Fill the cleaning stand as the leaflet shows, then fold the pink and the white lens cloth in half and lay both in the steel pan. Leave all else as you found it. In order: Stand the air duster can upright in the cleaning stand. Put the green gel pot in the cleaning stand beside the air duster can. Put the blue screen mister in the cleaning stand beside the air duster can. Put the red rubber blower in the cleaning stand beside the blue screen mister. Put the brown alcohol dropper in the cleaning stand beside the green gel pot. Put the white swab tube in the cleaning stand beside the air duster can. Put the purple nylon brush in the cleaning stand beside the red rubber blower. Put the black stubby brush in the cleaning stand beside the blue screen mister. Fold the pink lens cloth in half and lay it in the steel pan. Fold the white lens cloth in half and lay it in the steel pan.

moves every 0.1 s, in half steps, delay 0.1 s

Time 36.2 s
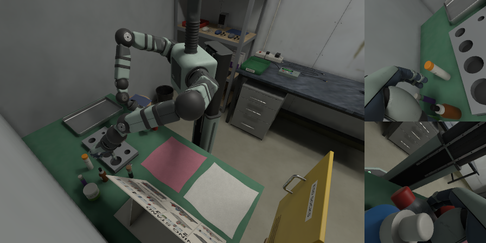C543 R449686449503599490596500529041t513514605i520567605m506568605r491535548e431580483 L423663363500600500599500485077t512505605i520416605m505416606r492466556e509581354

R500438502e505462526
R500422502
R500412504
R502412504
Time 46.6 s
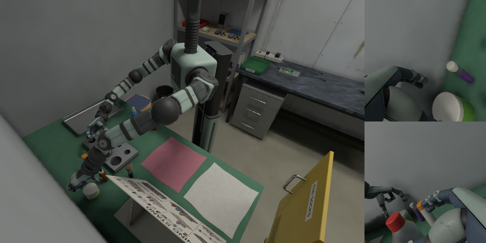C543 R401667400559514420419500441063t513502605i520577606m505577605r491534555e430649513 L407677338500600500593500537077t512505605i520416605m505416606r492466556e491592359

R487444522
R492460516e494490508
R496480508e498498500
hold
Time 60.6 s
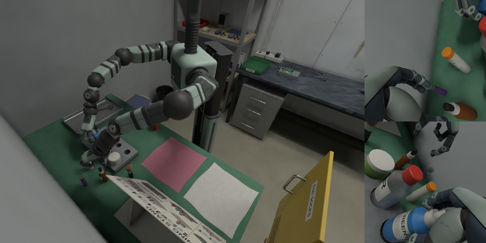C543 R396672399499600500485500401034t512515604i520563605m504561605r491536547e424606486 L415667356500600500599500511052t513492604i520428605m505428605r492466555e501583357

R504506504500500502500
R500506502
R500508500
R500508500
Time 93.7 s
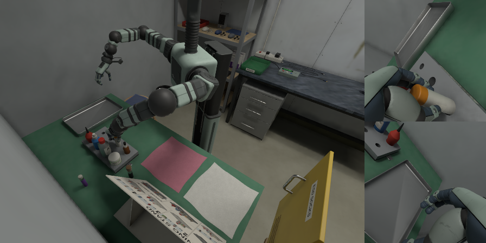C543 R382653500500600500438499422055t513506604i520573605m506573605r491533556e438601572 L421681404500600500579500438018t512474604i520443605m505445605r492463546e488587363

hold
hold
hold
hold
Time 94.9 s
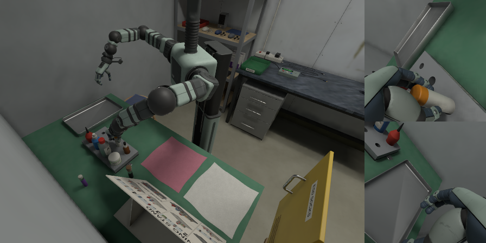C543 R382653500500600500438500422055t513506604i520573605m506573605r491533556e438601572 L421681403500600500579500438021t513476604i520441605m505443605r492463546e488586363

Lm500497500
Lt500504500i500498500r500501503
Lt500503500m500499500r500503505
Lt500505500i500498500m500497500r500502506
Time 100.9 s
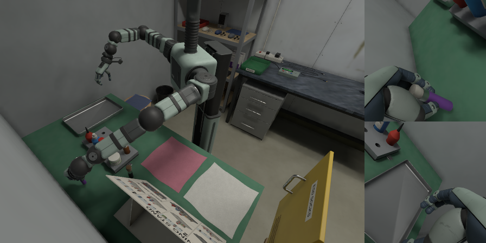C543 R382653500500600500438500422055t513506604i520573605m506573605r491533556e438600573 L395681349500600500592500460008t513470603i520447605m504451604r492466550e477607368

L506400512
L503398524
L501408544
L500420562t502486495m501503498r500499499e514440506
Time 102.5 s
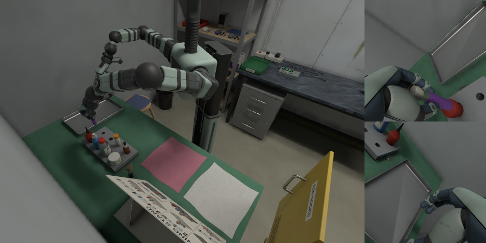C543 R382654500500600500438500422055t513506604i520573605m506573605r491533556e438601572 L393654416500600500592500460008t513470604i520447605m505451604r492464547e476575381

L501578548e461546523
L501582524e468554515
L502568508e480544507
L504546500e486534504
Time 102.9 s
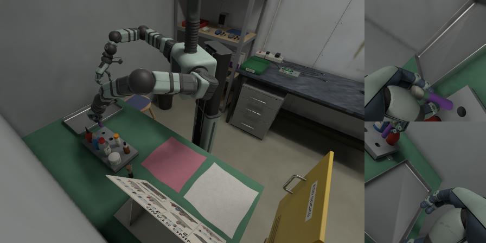C543 R382654500500600500438500422055t513506604i520573605m506573605r491533556e438601572 L393671426500600500592500460008t513470604i520447605m505451604r492464547e468583386

L504520498e492518502
L504506498e496510502
Le498504502
hold
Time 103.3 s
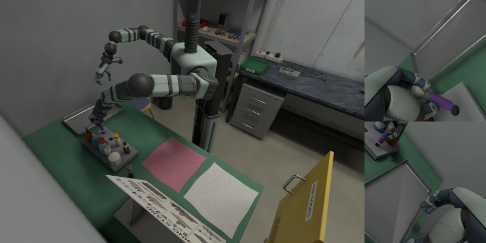C543 R382654500500600500438500422055t513506604i520573605m506573605r491533556e438600572 L393676426500600500592500460008t513470604i520447605m505451604r492464547e467588386

hold
L504502498
L506506498
L506510496
L506510496
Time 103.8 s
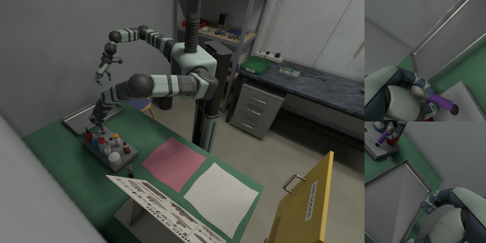C543 R382653500500600500438500422055t513506604i520573605m506573605r491533556e438600572 L393677426500600500592500460008t513470604i520447605m505451604r492464547e467588386

L506508496
L506508496
L504508496
L500508496
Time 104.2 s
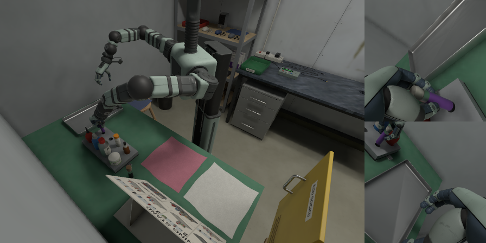C543 R382653500500600500438500422055t513506604i520573605m506573605r491533556e438600572 L394679425500600500592500460008t513470604i520447605m505451604r492464547e467589385

L498508498
L502510500
L504510498
L504510498
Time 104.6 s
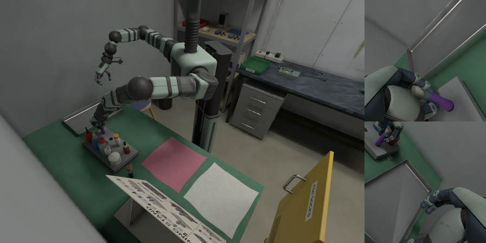C543 R382654500500600500438500422055t513506604i520573605m506573605r491533556e438600572 L393681425500600500592500460008t513470604i520447605m505451604r492464547e466591386

L504510500
L502510500
L502510500
L502510500
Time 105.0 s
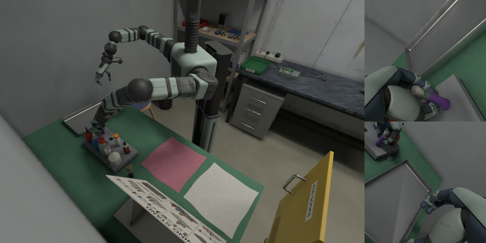C543 R382653500500600500438500422055t513506604i520573605m506573605r491533556e438600572 L393684425500600500592500460008t513470604i520447605m505451604r492464547e466593386

L504510498
L504510498i498511496m500503499
L502506498
L502502500
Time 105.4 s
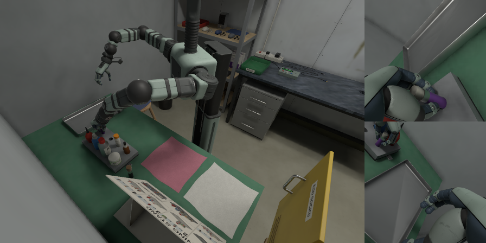C543 R382653500500600500438500422055t513506604i520573605m506573605r491533556e438600572 L393686425500600500592500460008t513470604i520447605m505451604r492464547e465594386

hold
hold
hold
L502502498t502483493i498513495m500505498
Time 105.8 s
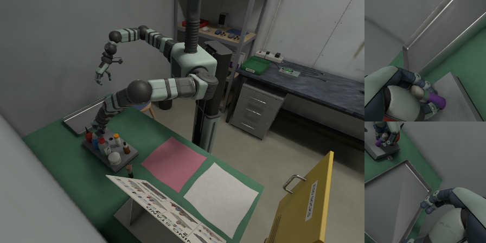C543 R382653500500600500438499422055t513506604i520573605m506573605r491533556e438600572 L393687425500600500592500460008t512470604i520447605m505451604r492464547e465595386

L504506498t502481492i498514495m500506498
L504508498t503480491i497515494m500507497
L502498498
hold
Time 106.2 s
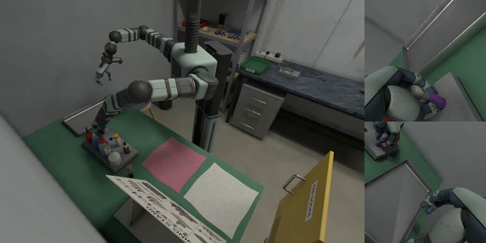C543 R382653500500600500438499422055t513506604i520573605m506573605r491533556e438600572 L393687425499600500592501460008t512469603i520447605m505451604r492464547e465595386

L502500500
hold
hold
hold
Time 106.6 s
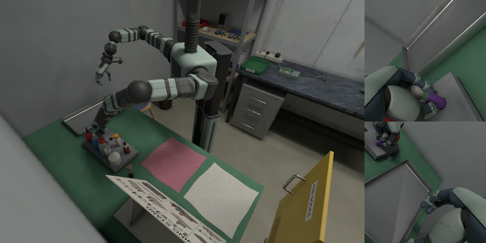C543 R382654500500600500438500422055t513506604i520573605m506573605r491533556e438601572 L393687425500600500592500460008t512469603i519447605m505451604r492464547e465595386

Lt502482492i498514495m500506497
Lt501492497i499506498m500503499
Lt500501500i500499500m500499500
hold
Lm500499500
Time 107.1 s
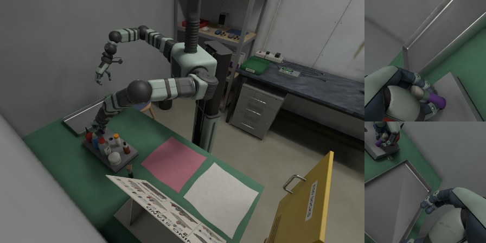C543 R382653500500600500438499422055t513506604i520573605m506573605r491533556e438600572 L393687425500600500592500460009t512470603i520446605m505451604r492464547e465595386

Lt500501500i500499500m500499500
Lm500499500
Lt500503500i500497500m500495500
Lm500496500
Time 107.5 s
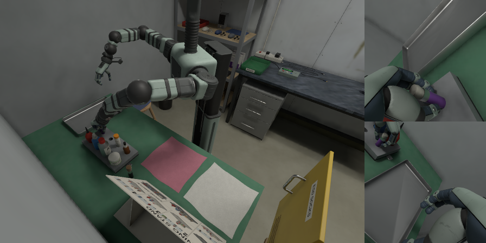C543 R382654500500600500438500422055t513506604i520573605m506573605r491533556e438600572 L393687425500600500592500460013t512472604i520444605m505450604r492464547e465595386

Lt500504500m500496500r500501502
Lm500498501r500501504
Lt500506501i500497500m500495501r500501504
Li500498500r500501505
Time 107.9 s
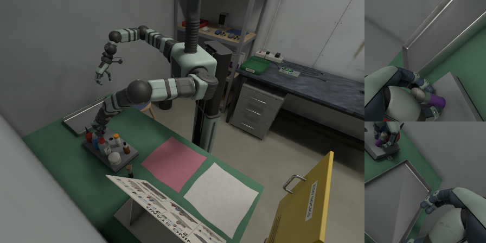C543 R382653500500600500438500422055t513506604i520573605m506573605r491533556e438600572 L393687425500600500592500460020t512476604i520442605m505445604r492465549e465595386

Li500499500m501497500r500501504
Lr500501504
L504486498
L504470498
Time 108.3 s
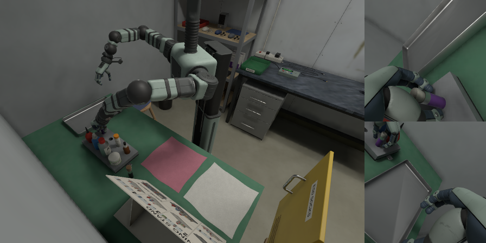C543 R382653500500600500438500422055t513506604i520573605m506573605r491533556e438600572 L393687425500600500592500460027t512480605i520440605m505441605r492466554e465595386

L504444498
L506422498
L510408492
L519404481t501501500m500499500
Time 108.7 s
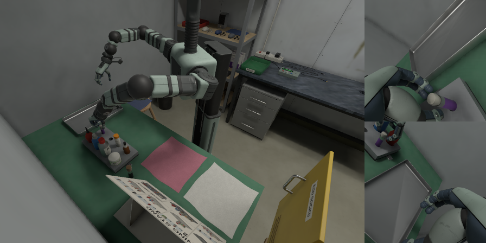C543 R382654500500600500438500422055t513506604i520573605m506573605r491533556e438600572 L394676424500600500592500460028t512481605i520440605m506441605r492466555e467587385

L531412465t501504500i500496500m500496500
L543424449t500508500i500493500m500492500e555454460
L556444438t500509500i500491500m500491500e563468450
L562462428e567478448
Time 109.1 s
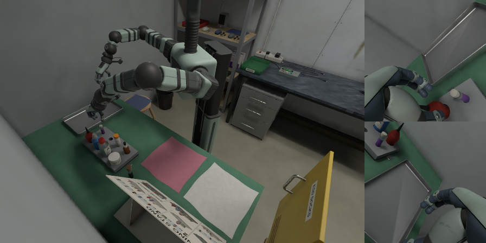C543 R382653500500600500438499422055t513506604i520573605m506573605r491533556e438600572 L399657417500600500592500460035t513484605i520436605m506437605r492466555e478574379

L566480424e567488450
L566490424e569496450
L568498422e571504452
L568500420e573508456
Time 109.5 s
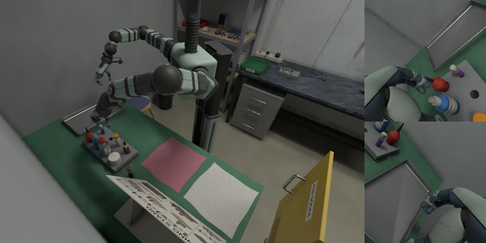C543 R382653500500600500438499422055t513506604i520573605m506573605r491533556e438600572 L413652401499600500592501460047t513490605i520430605m506430605r492466555e494570367

L568500422e575512460
L568498422e575514466
L568502422e575518470
L566506422e573524474
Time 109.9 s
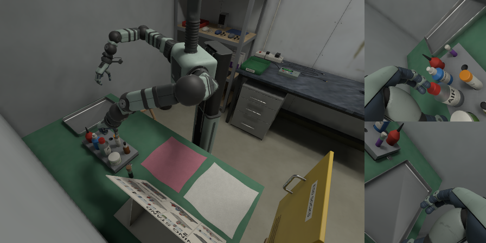C543 R382653500500600500438500422055t513506604i520573605m506573605r491533556e438600572 L427651383499600500592501460048t513490605i520430605m506430605r492466555e511572358

L564518426e565530478
L562530428e557536482
L552548441e536536485
L535564459e514536486
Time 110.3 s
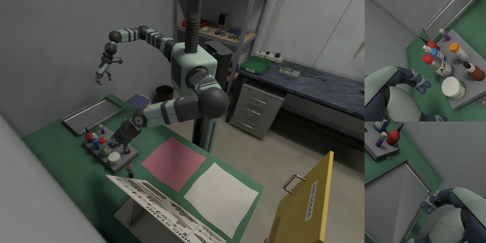C543 R382653500500600500438500422055t513506604i520573605m506573605r491533556e438601572 L440655367499600500592501460048t513490605i520430605m506430605r492466555e527579352

L521562479e496530490
L508550492e488520494
L504528500e486510498
L502508502e492502500
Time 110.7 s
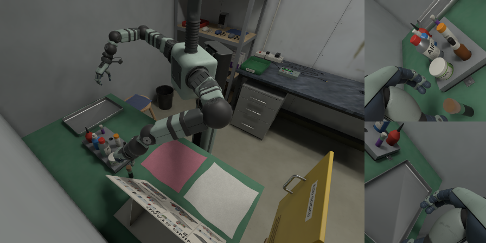C543 R382653500500600500438500422055t513506604i520573605m506573605r491533556e438600572 L445668360500600500592500460048t513490605i520430605m506430605r492466555e529586350

Le496502500
hold
hold
L500508502
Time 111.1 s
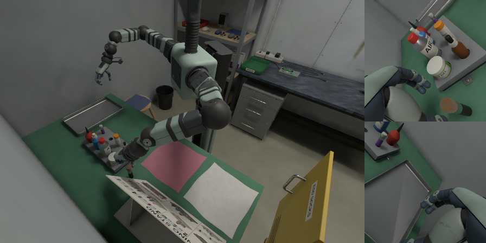C543 R382653500500600500438500422055t513506604i520573605m506573605r491533556e438601572 L445670360500600500592500460048t513490605i520430605m506430605r492466555e528586350

L500520502500500498500
L500536504
L500550504t500499500i500501500m500501500
L500556502t500495500i500504500m500504500
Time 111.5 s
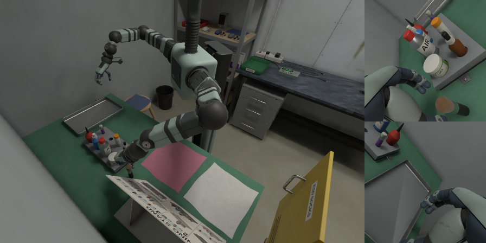C543 R382653500500600500438500422055t513506604i520573605m506573605r491533556e438601572 L445674361501600500592499460048t513490605i520430605m506430605r492466555e526587349

L502554500i500505500m500505500
L502544500t500498500i500501500m500501500
L502532502t500491499i500504500m500504499r500500499
L502518500t500499500i500502500m500502500r500500501
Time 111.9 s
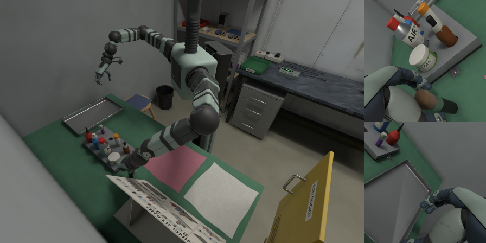C543 R382653500500600500438500422055t513506604i520573605m506573605r491533556e438601572 L445686361501600500592499460040t513487605i520434605m506434605r492466555e520592349

L502506500t500494499i500504500m500504500r500500499
Lt500503500i500500501m500500501r500500501
Lt500501500i500500501
Li500501500m499500500
